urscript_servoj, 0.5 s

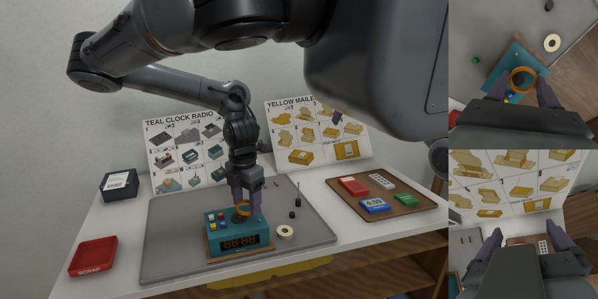R joints 8 -2 4 110 -3 -93 -1, 537 -260 214, 42 0 -91, 0 -100 0, 94. L joints 76 45 -116 127 -66 -28 -73, 277 200 126, 0 0 -100, -87 -48 0, 56. Torso joints 679. Base. Camera -278 320 557, 90 -12 -42, -18 -98 -10
servoj([0.1359, -0.0269, 0.0655, 1.9276, -0.0489, -1.6262, -0.0208]) # right
rq_move(0) # right
servoj([1.3341, 0.7903, -2.0173, 2.2249, -1.1551, -0.4955, -1.2699]) # left
rq_move(102) # left
set_torso([0.679])
set_base([0.000, 0.000, 0.0000])

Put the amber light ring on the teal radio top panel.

servoj([0.1359, -0.0252, 0.0639, 1.9274, -0.0484, -1.6263, -0.0191]) # right
servoj([1.2998, 0.8602, -2.0393, 2.1777, -1.0819, -0.5159, -1.4062]) # left
rq_move(128) # left
set_base([0.000, 0.000, -0.0003])
